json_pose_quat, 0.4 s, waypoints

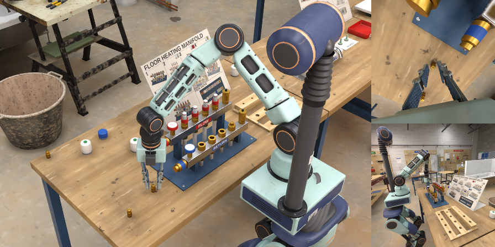R 374 308 44, 0 1 -100, -70 -71 -1, 29. Base. Camera -569 1048 1253, 57 -54 -62, -69 -72 0
{"arm": {"position": [0.374, 0.308, 0.044], "rotation": [0.005, -0.925, 0.380, 0.001], "gripper": 0.029}, "base": [0.000, 0.000, 0.000]}

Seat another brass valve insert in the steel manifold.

{"arm": {"position": [0.374, 0.308, 0.043], "gripper": 0.000}}
